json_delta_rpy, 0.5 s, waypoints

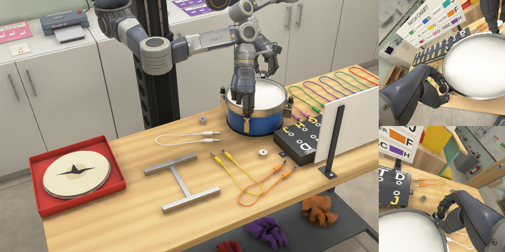R 520 42 133, 0 0 -100, 80 -60 0, 20, tips 15 29 124, 24 64 125, 6 64 125, -10 43 56, -22 42 51. L 365 229 136, 0 0 -100, -93 -36 0, 29, tips 15 -25 125, 23 -69 125, 7 -69 126, -10 -40 66, -21 -39 60. Base. Camera 1361 -613 866, -71 37 -60, 50 86 -6

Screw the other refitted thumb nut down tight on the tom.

{"right": {"position": {"x": 1.6, "y": 0.4, "z": 2.3}, "rotation": {"roll": -0.1, "pitch": -0.2, "yaw": 30.8}, "grip": 0.28, "thumb": {"thumb_x": -0.2, "thumb_y": -3.0, "thumb_z": 0.1}, "index": {"index_x": -0.2, "index_y": 2.9, "index_z": 0.4}, "middle": {"middle_x": 0.0, "middle_y": 3.3, "middle_z": 0.4}, "ring": {"ring_x": -0.3, "ring_y": -0.5, "ring_z": 0.3}, "little": {"little_x": 0.7, "little_y": -0.9, "little_z": 0.7}}, "left": {"position": {"x": -1.4, "y": 0.5, "z": -1.3}, "rotation": {"roll": -0.5, "pitch": 0.3, "yaw": -31.0}, "grip": 0.05, "thumb": {"thumb_x": 0.5, "thumb_y": -17.4, "thumb_z": -3.9}, "index": {"index_x": -0.7, "index_y": 7.5, "index_z": -1.4}, "middle": {"middle_x": -0.9, "middle_y": 10.1, "middle_z": -3.1}, "ring": {"ring_x": 0.0, "ring_y": 0.0, "ring_z": -3.0}, "little": {"little_x": 0.5, "little_y": -0.5, "little_z": -2.5}}}
